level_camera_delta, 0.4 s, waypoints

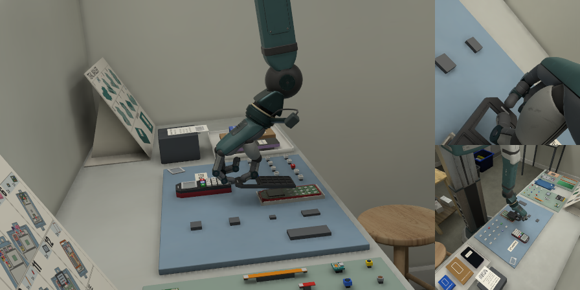R 5 394 1119, -1 100 5, -99 -1 -14, 3, tips 18 33 107, 18 58 108, 7 44 69. Camera 1249, -2 26 96, 100 9 0

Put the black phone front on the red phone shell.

R552516511500501499497t499502498i501495498m500500499
